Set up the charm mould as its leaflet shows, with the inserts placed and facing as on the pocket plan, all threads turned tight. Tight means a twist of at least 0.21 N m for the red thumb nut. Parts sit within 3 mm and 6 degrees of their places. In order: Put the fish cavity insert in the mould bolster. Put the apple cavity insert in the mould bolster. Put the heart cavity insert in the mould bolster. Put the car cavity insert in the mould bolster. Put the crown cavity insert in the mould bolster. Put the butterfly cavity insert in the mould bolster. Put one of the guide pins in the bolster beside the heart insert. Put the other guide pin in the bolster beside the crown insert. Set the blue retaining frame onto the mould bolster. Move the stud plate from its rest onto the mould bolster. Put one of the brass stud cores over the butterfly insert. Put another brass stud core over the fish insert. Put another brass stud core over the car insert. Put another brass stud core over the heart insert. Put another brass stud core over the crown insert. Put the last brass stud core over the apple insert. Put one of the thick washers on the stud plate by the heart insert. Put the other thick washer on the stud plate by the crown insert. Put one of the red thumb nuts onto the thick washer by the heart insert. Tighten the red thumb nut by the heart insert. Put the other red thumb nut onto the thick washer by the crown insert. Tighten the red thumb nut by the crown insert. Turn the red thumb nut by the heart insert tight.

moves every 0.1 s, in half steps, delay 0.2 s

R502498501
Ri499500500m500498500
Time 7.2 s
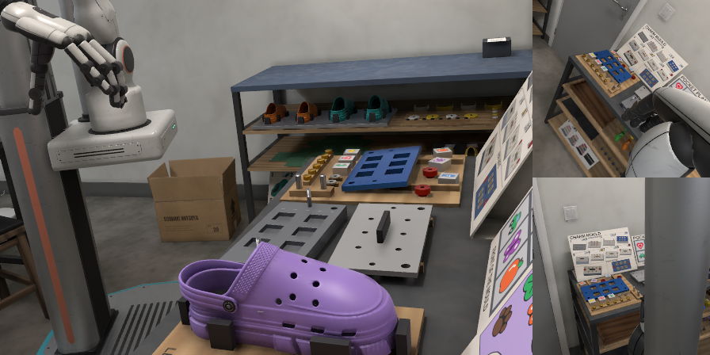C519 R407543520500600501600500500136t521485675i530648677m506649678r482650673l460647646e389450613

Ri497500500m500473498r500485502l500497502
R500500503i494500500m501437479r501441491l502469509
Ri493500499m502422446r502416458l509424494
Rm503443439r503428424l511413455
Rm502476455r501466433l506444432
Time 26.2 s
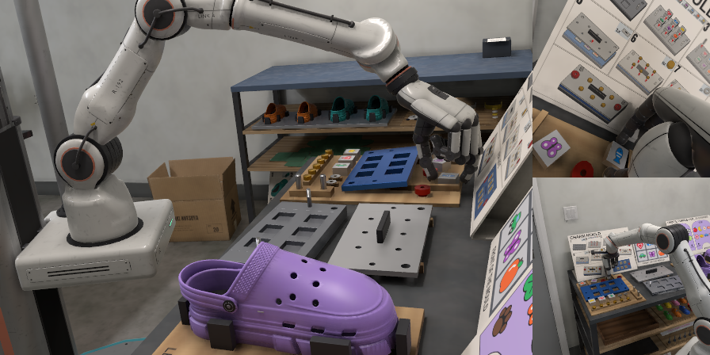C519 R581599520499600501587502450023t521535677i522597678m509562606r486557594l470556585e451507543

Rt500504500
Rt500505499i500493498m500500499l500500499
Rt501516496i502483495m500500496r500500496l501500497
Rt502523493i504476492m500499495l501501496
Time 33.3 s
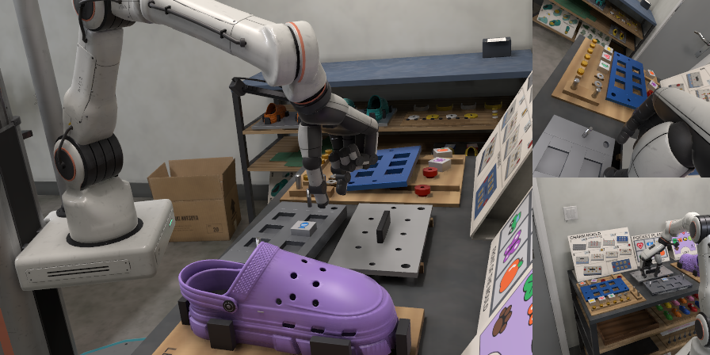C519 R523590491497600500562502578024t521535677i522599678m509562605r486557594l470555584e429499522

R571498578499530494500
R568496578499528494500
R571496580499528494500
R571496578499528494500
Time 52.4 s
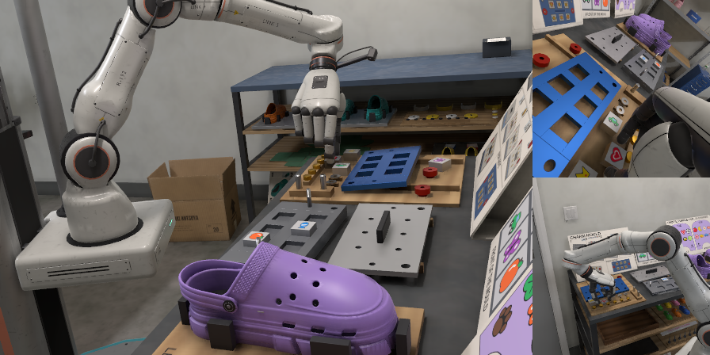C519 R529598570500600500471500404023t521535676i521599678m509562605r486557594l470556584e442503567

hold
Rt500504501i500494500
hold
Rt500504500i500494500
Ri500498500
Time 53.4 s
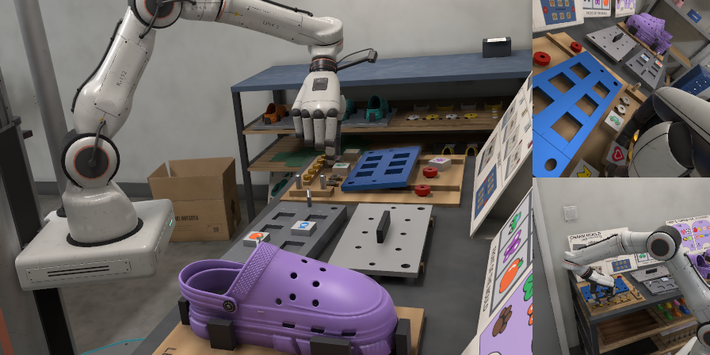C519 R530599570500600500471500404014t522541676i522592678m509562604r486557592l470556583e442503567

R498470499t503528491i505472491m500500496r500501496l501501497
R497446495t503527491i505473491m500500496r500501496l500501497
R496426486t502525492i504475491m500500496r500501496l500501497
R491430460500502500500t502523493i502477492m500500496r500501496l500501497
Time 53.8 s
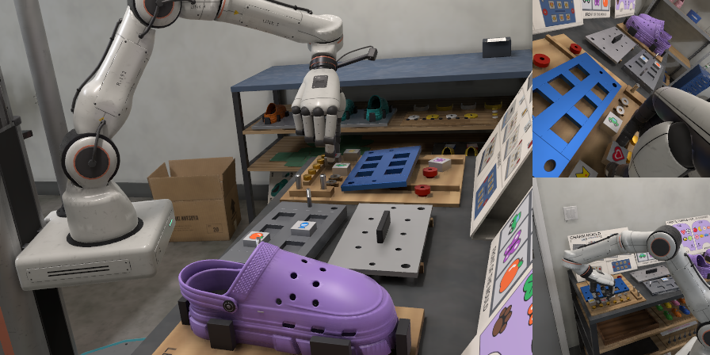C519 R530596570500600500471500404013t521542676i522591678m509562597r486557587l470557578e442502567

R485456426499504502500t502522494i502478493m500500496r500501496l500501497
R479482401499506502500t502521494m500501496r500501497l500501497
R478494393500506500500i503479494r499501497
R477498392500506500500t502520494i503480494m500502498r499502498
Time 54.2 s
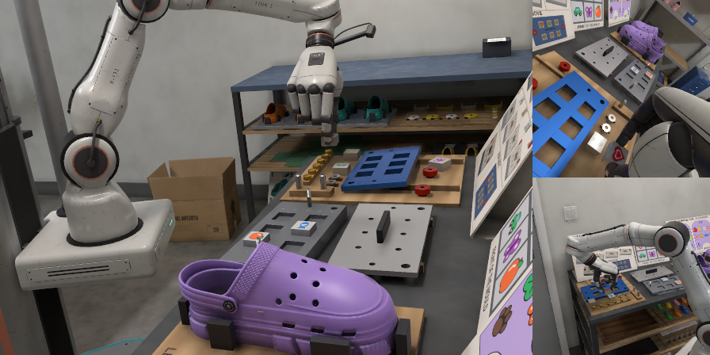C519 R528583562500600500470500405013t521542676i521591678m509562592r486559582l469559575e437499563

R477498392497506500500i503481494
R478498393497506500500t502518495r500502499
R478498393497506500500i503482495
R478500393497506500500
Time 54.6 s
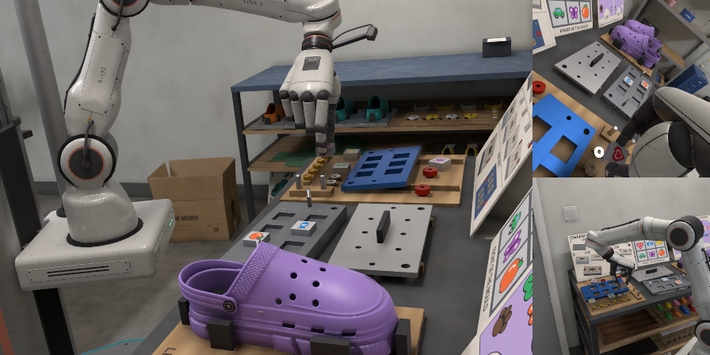C519 R523583539500600501466501406014t521542676i521591678m509564589r485560580l469560573e430495555

R478500393497506500500
R478498393497506500500
R477498392497506500500
R477500394498506499500t501517495i502483495
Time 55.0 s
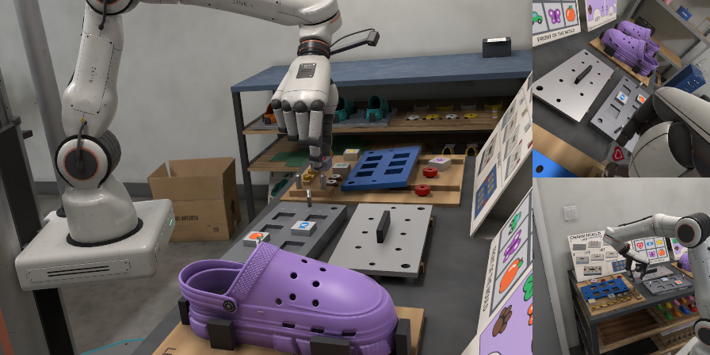C519 R519583516500600501462501407014t521542676i522591678m509564589r486561579l469559572e426493549

R477502394497506500500
R482514414497504500500
R488538444
R493550474
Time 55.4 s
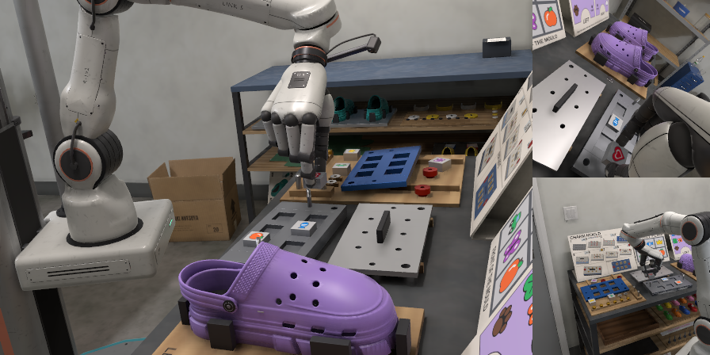C519 R514583493500600502458501409014t521542676i521591678m509564589r486561579l469559572e424493544

R498548493i503482494
R500532500
R499512502
Rt502522494i503479494
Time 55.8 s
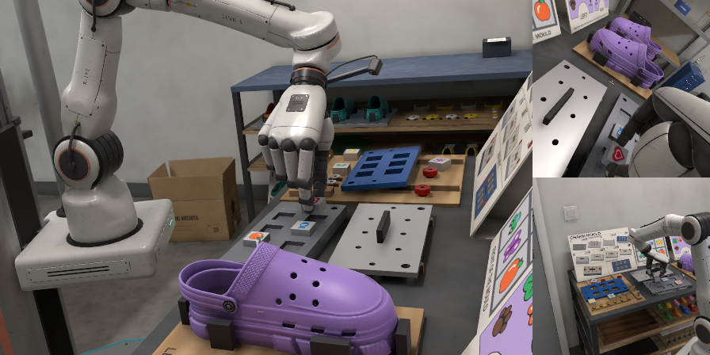C519 R512593486499600501458501409014t521542676i521591678m509564589r486561579l469559572e427494541

Rt503525493i504476493
Rt503526492i504475492
R498500499t502524492i504476492
R498500499501502498500t502522493i503478493
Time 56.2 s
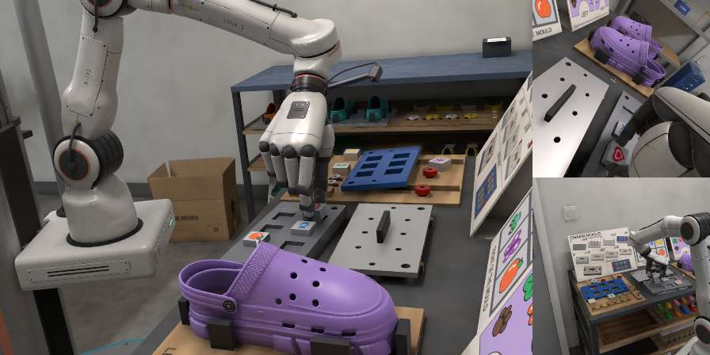C519 R512594486500600501458500409014t521542676i522591678m509564589r486561579l469559572e427494541

R498502499t502520494i503479493
R500504500i503480494
R499506502t501519495
R499506502
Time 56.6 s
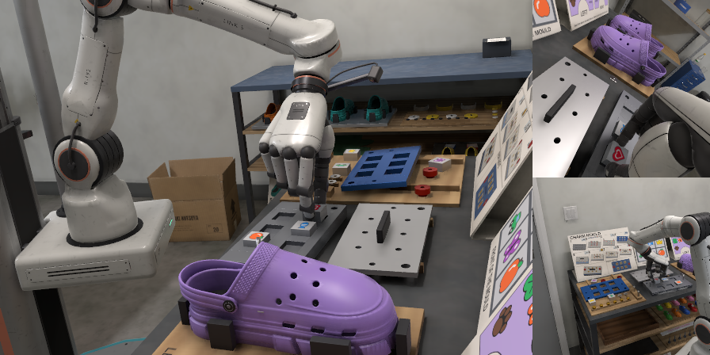C519 R512594485500600501457501410014t521542676i521591678m509564589r486561579l469559572e428494541

R497506500
hold
hold
hold
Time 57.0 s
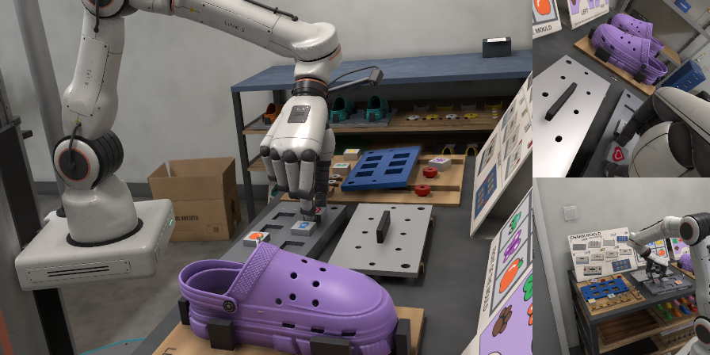C519 R512596486500600501457501410014t521542676i521591678m509564589r486561579l469559572e428494541

hold
Rt501510498i502491498
Rt500501500i500499500
Rt500499500i500501500
Rt500499500i499502500
Rt500499500i500502500
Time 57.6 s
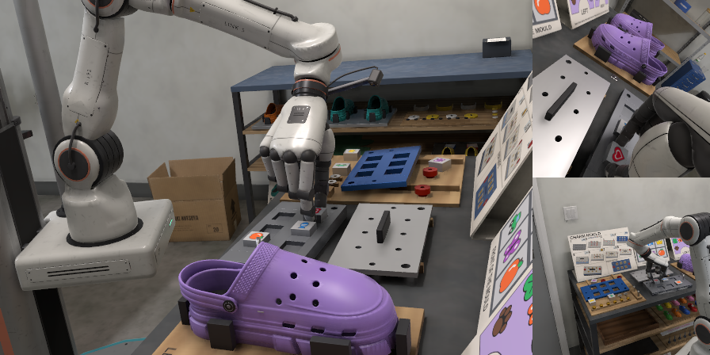C519 R512596486500600501457501410016t521540677i522592678m509564589r486561579l469559572e428494541

Rt500498500i500503500
Rt501495500i500506500m500497504r500498505l501497503
Ri500507500m500499505l500498504
Rt501497500i500507500m500498512r500497510l501497508
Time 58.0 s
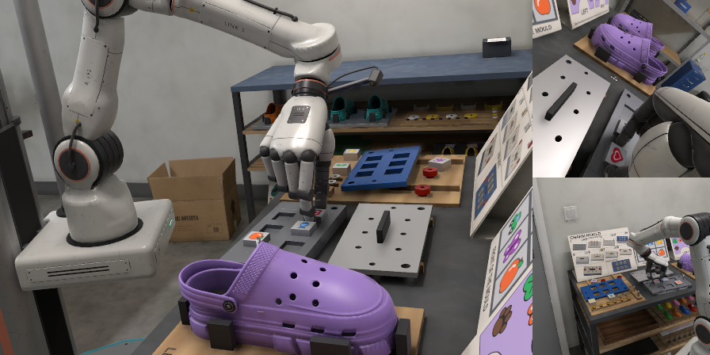C519 R512596486500600501457501410019t520539677i522593678m509564589r486561579l469559572e428494541

Rm500499510l500500505
R498490499i499506501m499500510r500500505l501499503
R500472497i499506501m500500503r500500503l501500502
R502456510m500501503r500500503l501500502
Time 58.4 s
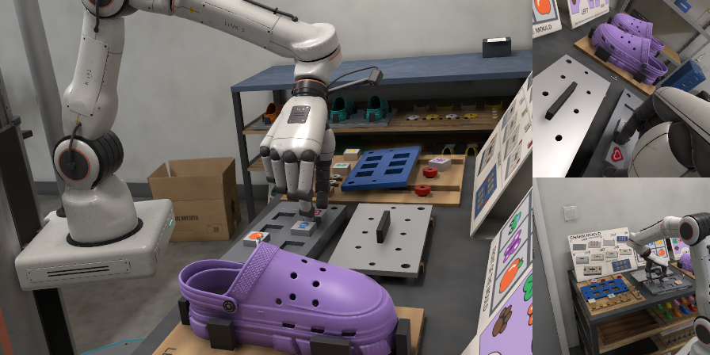C519 R512596486500600501457501410023t521534677i522597677m509561600r486558589l469556580e428494541

R509450533l500500502
R517460562498498499500i500497500r500499502l500500503
R525480587500496500500i500496500
R531496599i500496500
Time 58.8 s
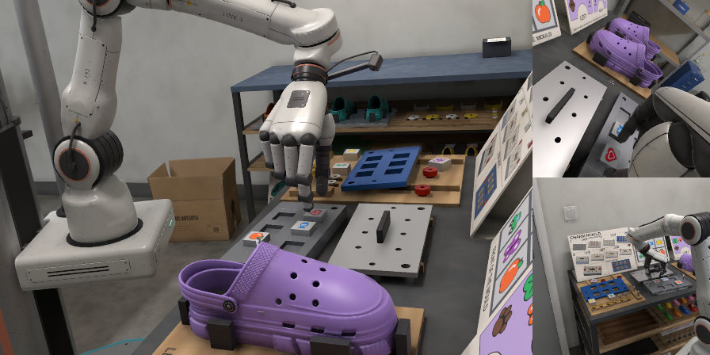C519 R513588489501600501457501410027t521534677i521603678m509562605r486558592l470556582e426493542

R532502603500496500500l501499501
R531500605500496500500
R531498605502496501500i500499500
R531500605
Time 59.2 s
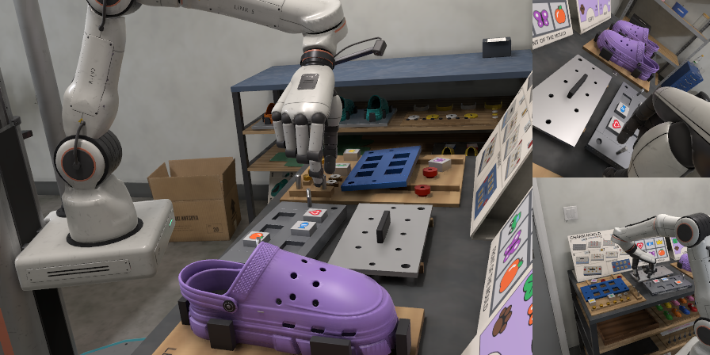C519 R520586509501600500459500409025t521534677i521599678m509562605r486557594l470556584e429494547

R530500603503496500500
R530500603503496500500t500501500
R531500602503496500500
R529506595503496500500
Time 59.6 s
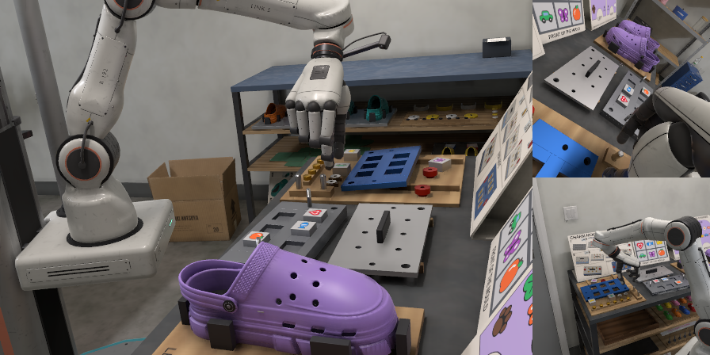C519 R527586531500600499461499408025t521534677i522599678m509562605r486557594l470555585e435497553

R524516581503496500500
R516526557
R507534526
R502528504
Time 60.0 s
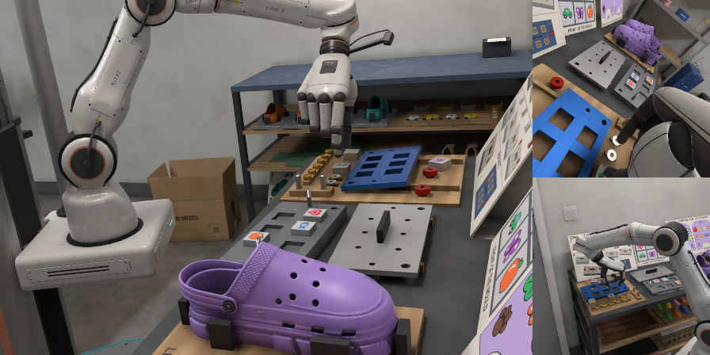C519 R533587551500600499463499407024t521535677i522599678m509562605r486557594l470555585e443502560

R500514497
R497502497
hold
hold
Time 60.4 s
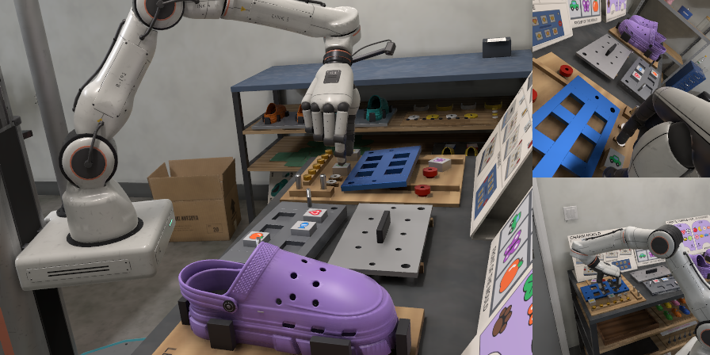C519 R535593554500600500464500407024t521535677i522599678m509562605r486557594l470555585e445503562

R500510497t500503499i500497499
R501520498t500507499i500493499m500500498r500501498l500501498
R501526498t500503500i500497500m499500500r500501500l500500499
R498522499t500506499i500494499m500500498r500501498l500500498
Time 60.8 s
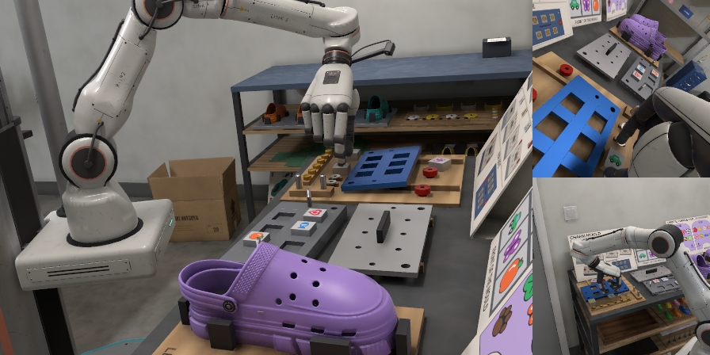C519 R535595554500600500464500407022t522536676i522597678m509562605r486557594l470555585e445504562

R497512497t500497500i500502500m500500502r500500501l500500501
Rt500497500
Rt499496501i499504501
Rt500498501i499501501
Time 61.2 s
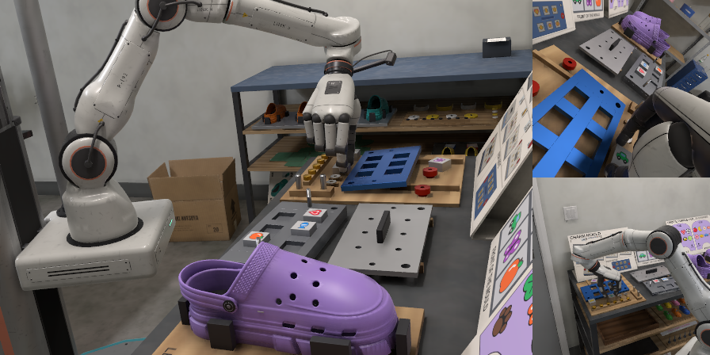C519 R535599554500600500464500407016t522540676i522593677m509562603r486558592l470555583e446504562

Rt500502500i499499500
Rt500506500i500494500
Rt500506500i500493500
Rt500505500
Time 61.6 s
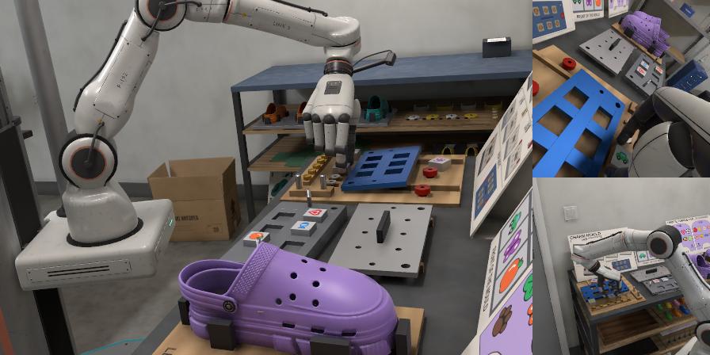C519 R535599554500600500464500407020t521537677i521596678m509562605r486557593l470556584e446504562

Rt501505498i501494498m500500499
R497500500t502516496i503484495m500500496r500500496l501500497
R497498500t502522494i504479493m500499495l501501496
R498480499t502524493i503478493m500500495r500500496
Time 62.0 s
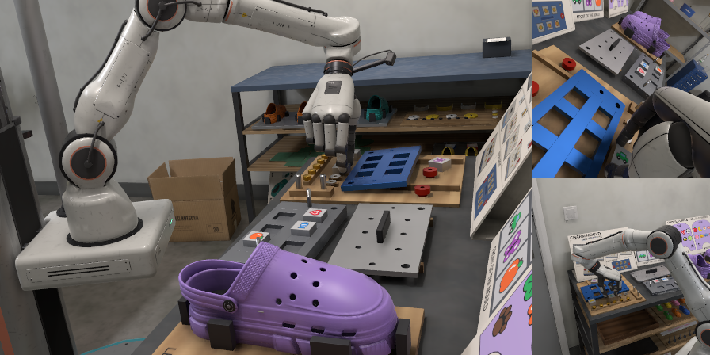C519 R535598554500600500464500407015t521541677i522592678m509562605r486557593l470556584e446504562

R500458497t502525492i503476492m500500495r500500496l501501496
R495434491t502524492i503477492m500500495r500500496
R489422481500496500500t502522493m500500496r500501496l501501497
R481440467500480500500t502521493i504478493m500500496r499501496l500501497
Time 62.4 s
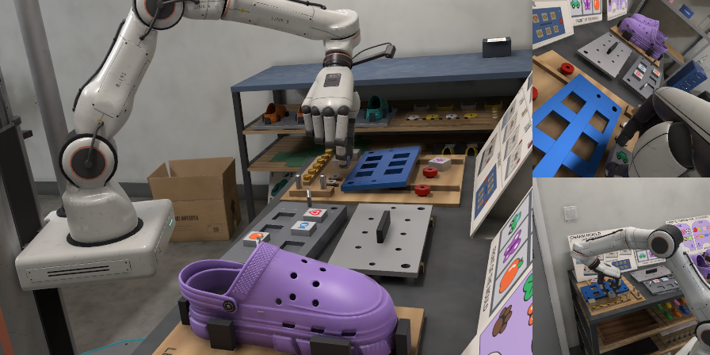C519 R535593554500600500464500407013t522542676i522591678m509562598r486557588l470557579e445503562

R471470453500462500500m500500496r499501496l500501497
R462488436500448500500t502523493i503477493m500500496r499501496l500501497
R453494424498444499500t502525493i503476492m500501496r500501497l500501497
R450498419498442499500t502526492i503475491r500502497
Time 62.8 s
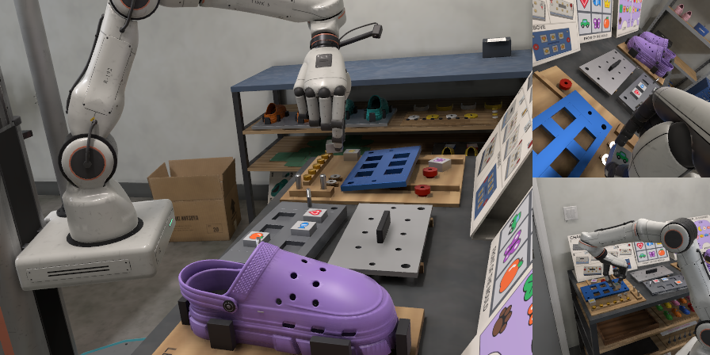C519 R530582546500600501483501401013t522542676i523591678m510562593r486558583l470558575e434497558

R448498417498442499500t502525492m500502498
R450498419500444497500t502524493i503476492r499502499l500500499
R452498420500444497500
R452498420498444499500
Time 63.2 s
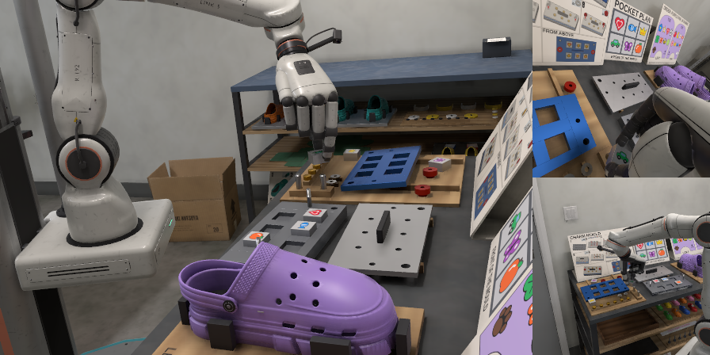C519 R518582527500600502532502405014t522542676i522591678m510564589r486560580l469559573e404488549

R452500423498446499500t502523493i504478493r500501499
R457500432498452499500t502522493
R466498444498462496500i503479493
R470498448498466496500i503479493
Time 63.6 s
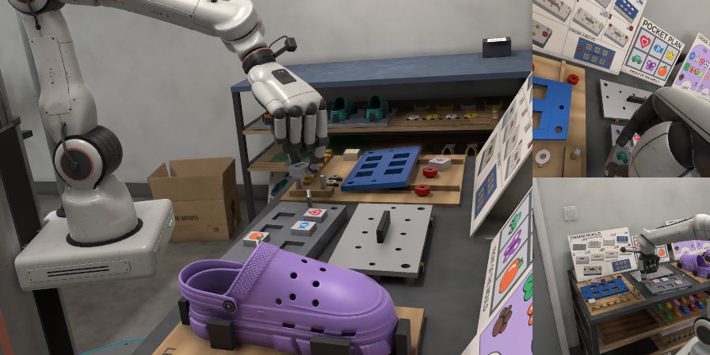C519 R509583511499600502567503426014t522542676i522591678m510564589r486561579l469559572e386489551

R474498453498468499500t502523493i503478493
R477500461498468499500
R479500465498470499500
R481508467498474499500
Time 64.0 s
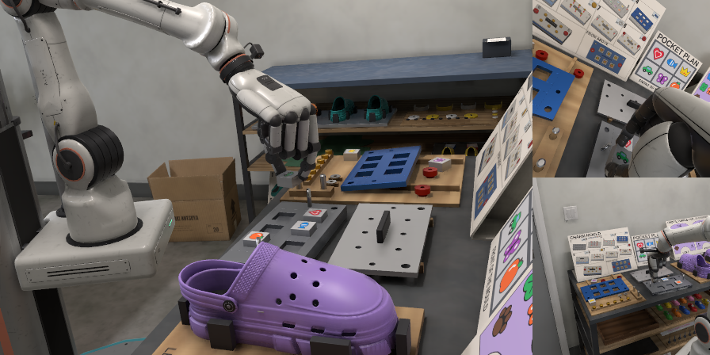C519 R503583502499600502582502443014t522542676i521591678m510564589r486561579l469559572e383489555

R484530469498484499500
R486548476
R492550488
R497538497500500500500
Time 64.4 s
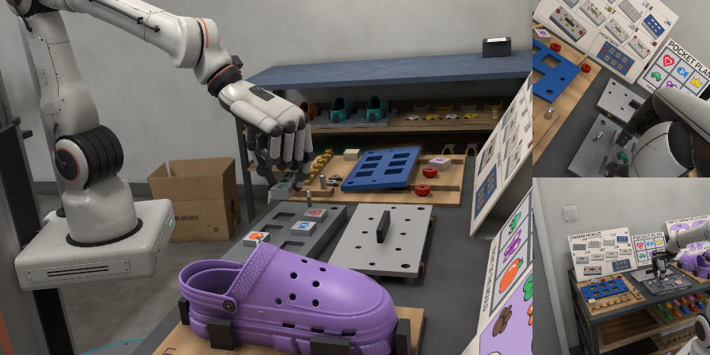C519 R500587496500600502590501457014t522542676i521591678m510564589r486561579l469559572e385489557

R500518500
hold
hold
R499500502497500500500
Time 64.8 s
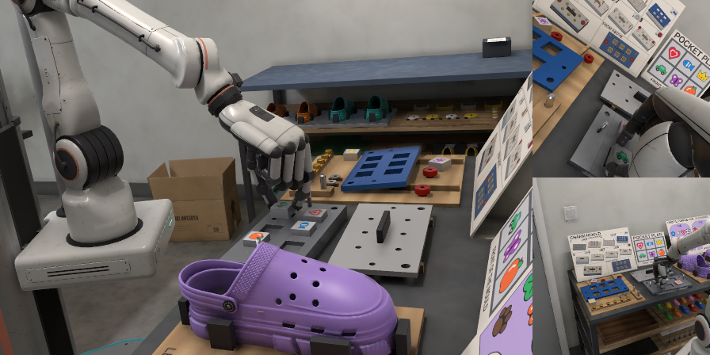C519 R499594495500600502590501457014t522542676i521591678m510564589r486561579l469559572e388489555

R500504503496500502500
R500506503
R499506502499500502500
R500506500
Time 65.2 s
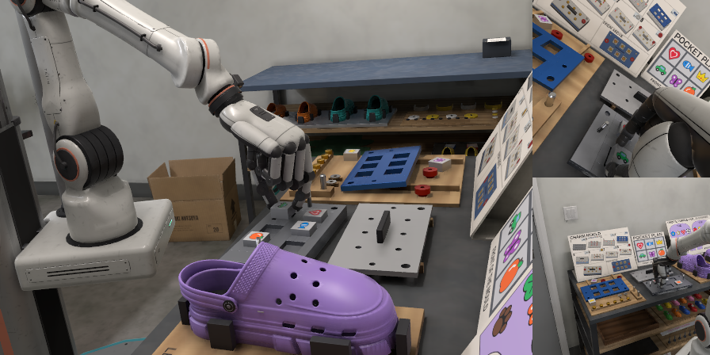C519 R499594495499600500590501457014t522542676i521591678m510564589r486561579l469559572e387489555

R500506500
R500504500
hold
hold
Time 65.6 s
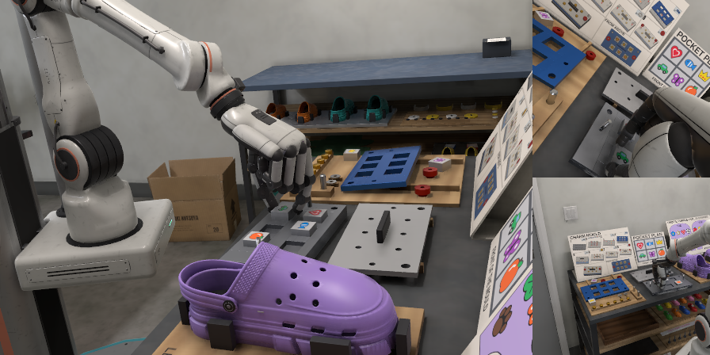C519 R499596495498600500590502457014t522542676i521591678m510564589r486561579l469559572e388489554

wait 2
Rt501511497i502489497
Rt500501500i500499500
Rt500499500i500501500
Rt500499500i500501500
Rt500498500i500502500
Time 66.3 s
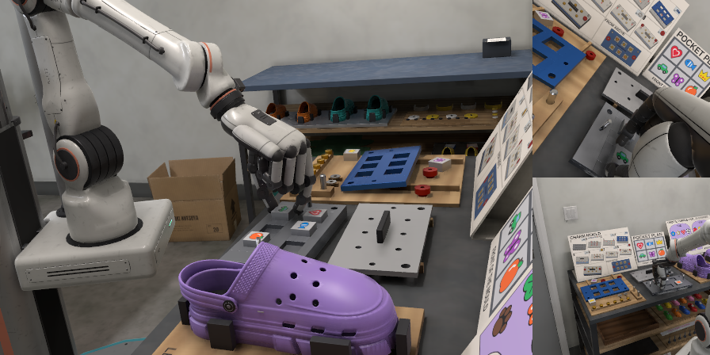C519 R499596495498600500590501457016t521541676i521592678m510564589r486561579l469559572e388489554

Rt500498500i500502500
Rt500495500i500505500m500498504r500498505l501498504
Ri500503500m499498510
Ri500502500m499498512r500497510l501498508
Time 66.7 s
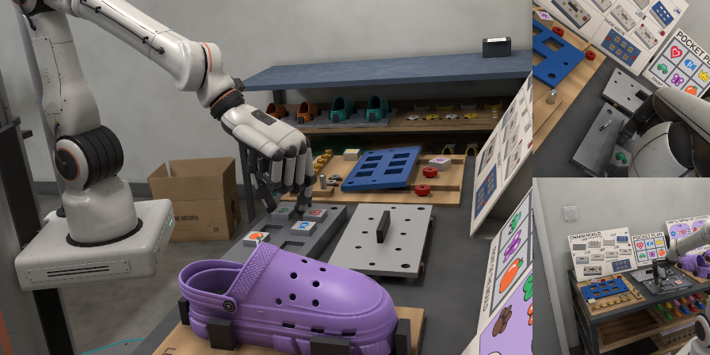C519 R499596495498600500590501457020t521538676i521596678m510563590r486560580l469559573e388489554

Rm500500505l501498506
R498490499m500500503r500500505l500500505
R498474499m500500503r500500503l500500502
R502454507500498500500r500500503l501500503
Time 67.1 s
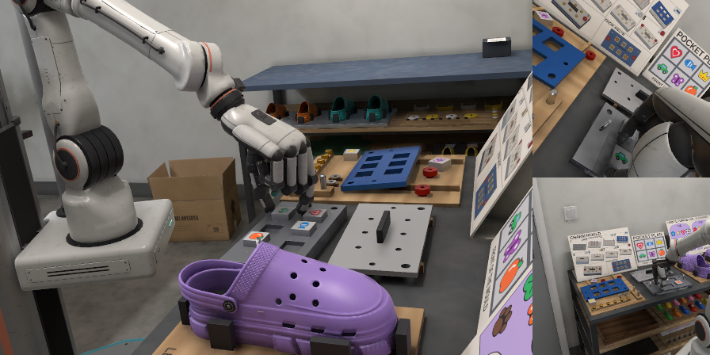C519 R499596495498600500590501457023t521535676i522598678m509561600r486558589l469556581e388489554

R508440522500496500500m500500503l501500502
R517448539500484500500m500501503r500499502l501500502
R529472559502464501500l500500501
R538494577502452501500
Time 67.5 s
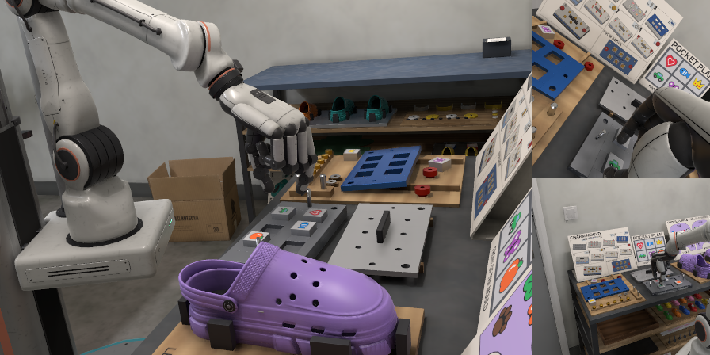C519 R501585499499600499592501462023t521535676i522598678m509561603r486557593l470556584e384489557

R543500591502446501500
R545500598503446500500
R547500597504446498500
R549500599506446499500
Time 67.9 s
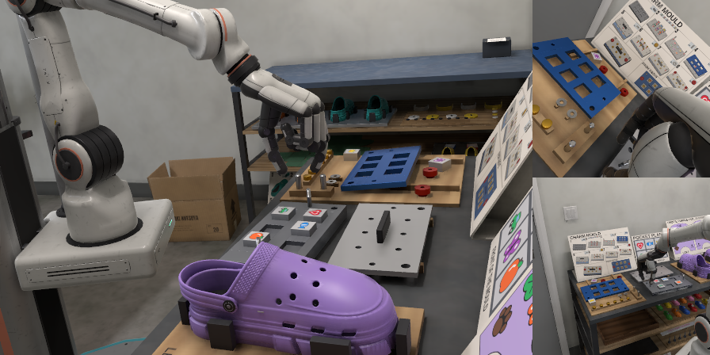C519 R509583515498600498600502494024t521535676i522598678m509562605r486557593l469556584e386489554

R546502599506446499500
R546502599506446499500
R545500598504446498500
R546500596504446498500
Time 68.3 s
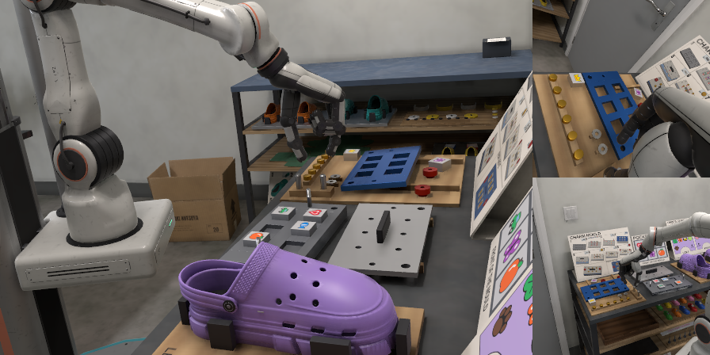C519 R519584536498600499594503534024t521535676i522598678m509562605r486557593l469556584e395488550

R546500599506448499500
R546500599506448499500
R546500596506446499500
R544502592506448499500
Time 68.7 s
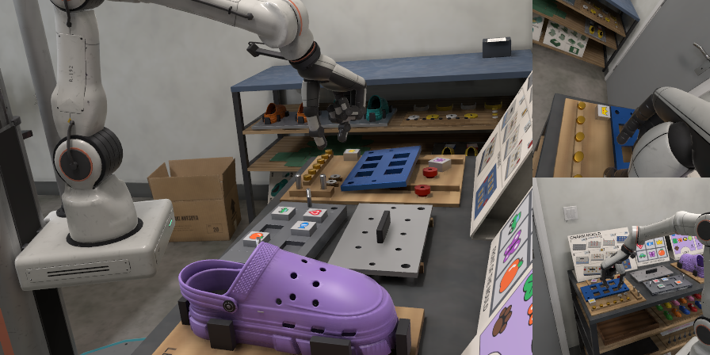C519 R530583557498600499573502568024t521535676i522598678m509562605r486557593l469556584e410489547

R541502587506450499500
R530512571504460498500
R520530545503476500500
R511540524503488500500
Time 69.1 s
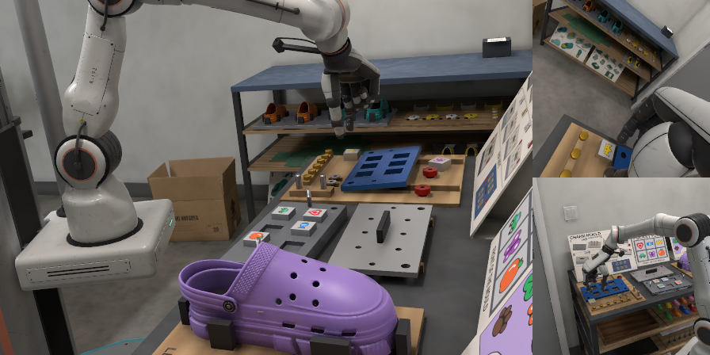C519 R540584577498600499540501592024t521535676i522598678m509562605r486557593l469556584e432495548

R504542511
R499530502
R498514499
hold
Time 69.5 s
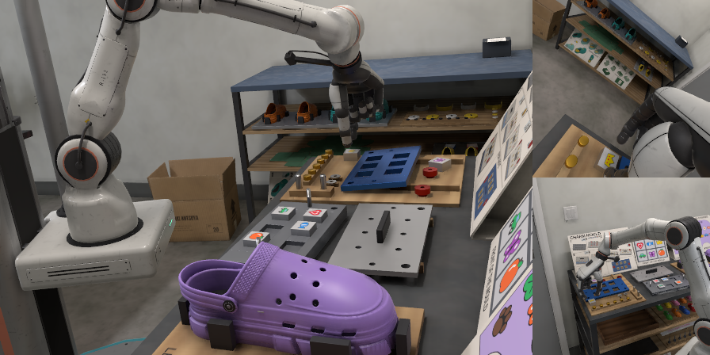C519 R541592581498600500535501594024t521535676i522598678m509562605r486557593l469556584e437497549

hold
R497510497
R497522497
R498528499
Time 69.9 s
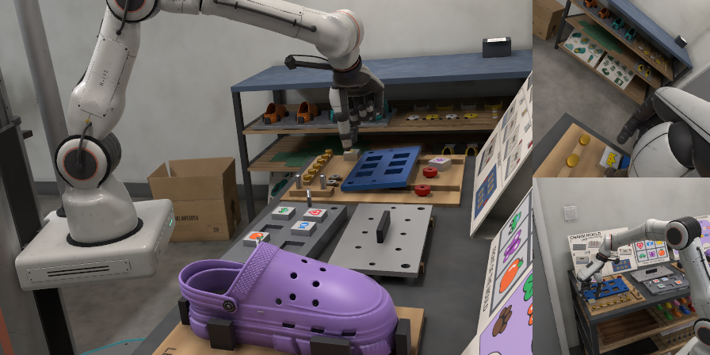C519 R542593581499600500535500594024t521535676i522598678m509562605r486557593l469556584e437498549

R498526499
R498514499
hold
hold
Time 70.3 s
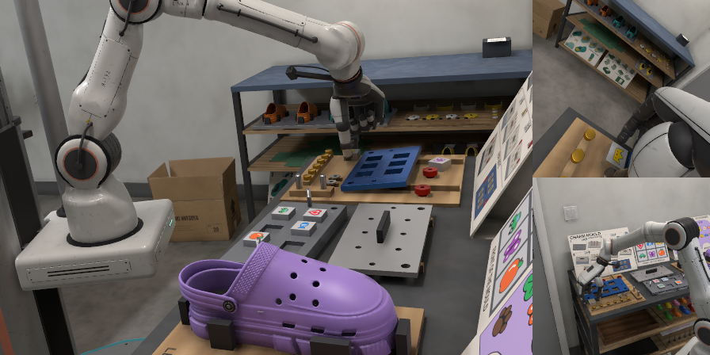C519 R541599581498600500535500594024t521535676i522598678m509562605r486557593l469556584e439499549

Rt500502500i500497500
Rt500504500i500495500
Ri500495500
Rt500504500i500495500
Rt500503500i500495500
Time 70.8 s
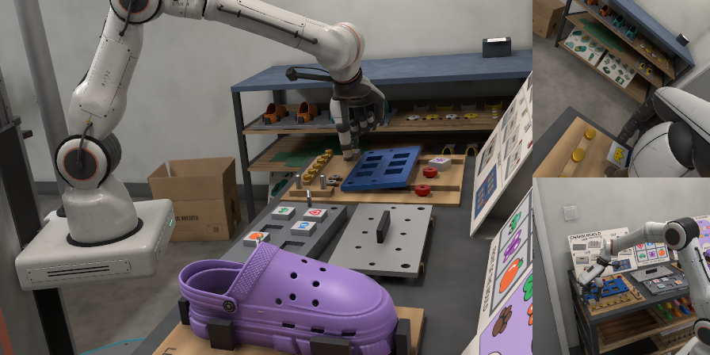C519 R541599581498600500535500594020t521537676i522595678m509562605r486557593l469556584e439499549

Rt500503500
Rt500503499i500494498
Rt501515496i502484495m500500497r500501497l501500497
R498496499t502525492i504475491m500499495r500500496
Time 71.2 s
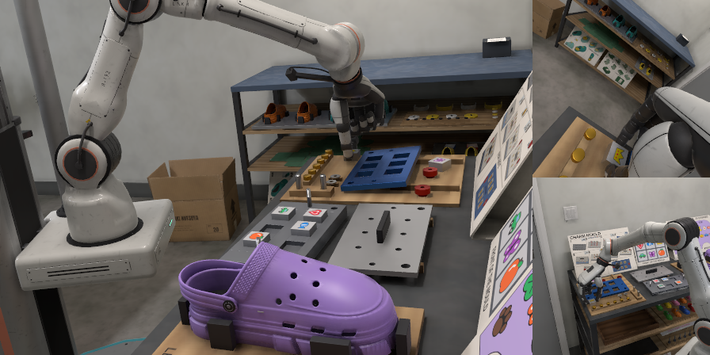C519 R541599581498600500535500594016t521540677i522592679m509562605r486557593l469556584e439499549

R498480499t503529491i505473491r500500496l501501496
R497458497t503529491i505472490m500500495r500500496l501501496
R496432489m500500495r500500496
R492420475t503529491r500501496l501501497
